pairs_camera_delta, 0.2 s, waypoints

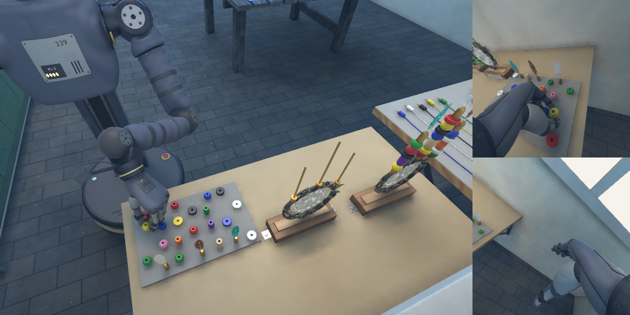R -520 71 354, -2 63 77, 41 71 -57, 96, tips 15 -12 123, 21 106 124, 4 106 125, -13 107 122, -28 104 102. L -227 173 626, -18 83 53, -88 -37 29, 9, tips 15 -28 124, 16 -62 125, 6 -44 71, -10 -40 63, -21 -39 57. Base. Camera 1362, 2 -63 -77

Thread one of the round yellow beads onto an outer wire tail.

R: position x=+0 y=+0 z=+0 thumb thumb_x=+0 thumb_y=+0 thumb_z=+0 | L: position x=+10 y=-14 z=-15 rotation rx=+0.1 ry=+0.0 rz=+0.1 grip=-9 thumb thumb_x=+0 thumb_y=-5 thumb_z=-1 index index_x=+1 index_y=+5 index_z=-2 middle middle_x=+0 middle_y=+0 middle_z=-2 ring ring_x=+0 ring_y=-1 ring_z=-2 little little_x=+0 little_y=-1 little_z=-2 | base forward=+0 left=+0 turn_left=+0.0
